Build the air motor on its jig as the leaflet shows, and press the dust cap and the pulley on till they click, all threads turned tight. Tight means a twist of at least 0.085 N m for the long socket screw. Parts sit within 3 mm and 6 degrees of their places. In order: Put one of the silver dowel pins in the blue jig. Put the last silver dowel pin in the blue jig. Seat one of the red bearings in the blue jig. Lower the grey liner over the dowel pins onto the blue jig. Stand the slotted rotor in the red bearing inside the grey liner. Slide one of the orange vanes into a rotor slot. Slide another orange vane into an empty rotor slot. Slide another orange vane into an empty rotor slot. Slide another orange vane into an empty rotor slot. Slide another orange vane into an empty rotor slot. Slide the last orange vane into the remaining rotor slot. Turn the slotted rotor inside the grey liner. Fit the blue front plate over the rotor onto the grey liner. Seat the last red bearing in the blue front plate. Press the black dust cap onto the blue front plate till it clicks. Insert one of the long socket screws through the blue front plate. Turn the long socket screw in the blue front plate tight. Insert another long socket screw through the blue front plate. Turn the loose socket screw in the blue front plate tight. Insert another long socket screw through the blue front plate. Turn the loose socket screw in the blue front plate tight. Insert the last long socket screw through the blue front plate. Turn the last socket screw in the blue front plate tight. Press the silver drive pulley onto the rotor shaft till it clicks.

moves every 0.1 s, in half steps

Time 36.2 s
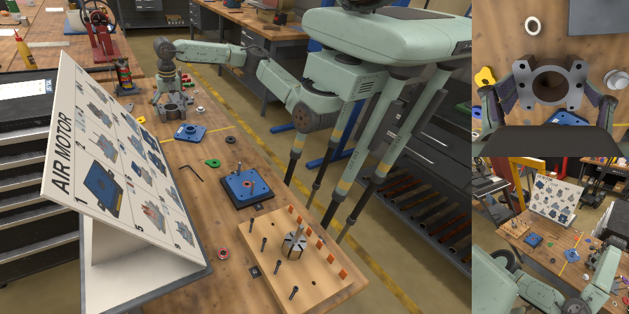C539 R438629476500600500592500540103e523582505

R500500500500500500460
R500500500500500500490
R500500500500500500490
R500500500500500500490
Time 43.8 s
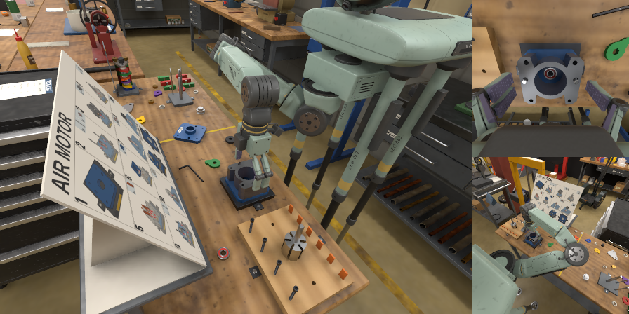C539 R515618376500600500455500589120e494564464

hold
R501486498500500500460
R504472493500500500460
R513460471500500500460e484498458
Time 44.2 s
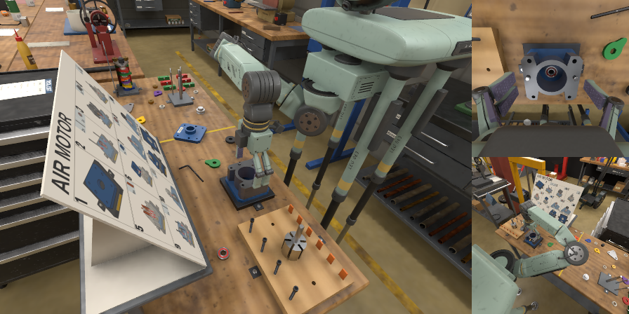C539 R515615375500600500455500590110e494563464

R527456444500500500460e474494425
R536458422500500500460e478482400
R543462410502500501460e478486382
R547468407500500500460e486488380
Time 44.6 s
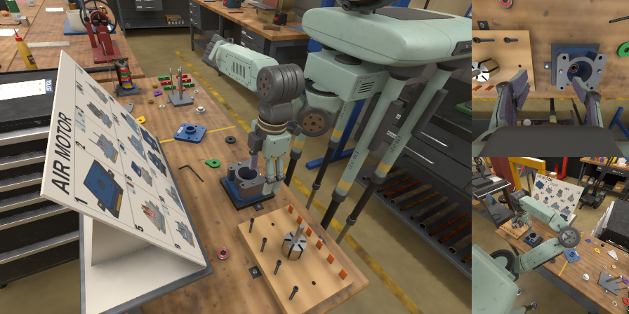C539 R523606359500600501455500589075e489561444

R546468404500500500460e492494378
R544468408497500501460e500498383
R546468409497500501465e513490389
R546470409e527478397
